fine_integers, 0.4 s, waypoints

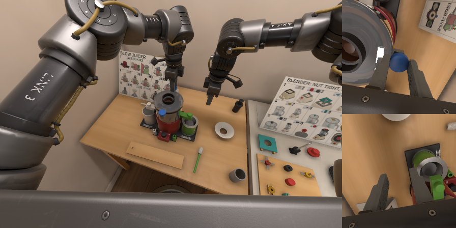R 551 -180 221, 0 0 -100, -96 29 0, 35. L 611 -3 248, -1 -1 -100, 95 -30 0, 30. Base. Head 1 53. Camera 125 1 669, 60 1 -80, 2 -100 0
55065,-17955,22129,18649,-25274,-24,3516,61087,-336,24808,25250,18562,-220,2953,0,0,0,184,9295

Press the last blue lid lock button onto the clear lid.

55032,-17944,22176,18651,-25277,-19,3516,61109,-349,24888,25254,18565,-213,4453,-2,0,-4,191,9296
